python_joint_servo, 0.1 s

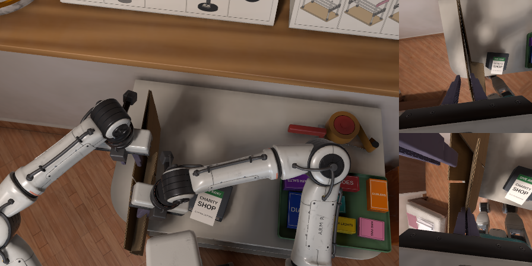R joints 122 19 -94 113 118 -61 108, 321 81 271, 2 40 -92, -27 -88 -39, 3. L joints 123 22 -96 83 119 -100 45, 452 86 325, 0 1 -100, -30 -96 -1, 30. Torso joints 304. Base. Camera 124 -26 1239, 37 -8 -92, -19 -98 1
right.servo_j([2.125, 0.326, -1.637, 1.964, 2.062, -1.073, 1.889])
right.gripper.move(0.003)
left.servo_j([2.139, 0.381, -1.680, 1.456, 2.081, -1.740, 0.788])
left.gripper.move(0.030)
torso.move(0.304)
base.move(0.000, 0.000, 0.000)

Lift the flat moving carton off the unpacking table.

right.servo_j([2.127, 0.328, -1.636, 1.965, 2.063, -1.075, 1.889])
right.gripper.move(0.000)
left.servo_j([2.088, 0.399, -1.692, 1.531, 2.041, -1.675, 0.828])
left.gripper.move(0.019)
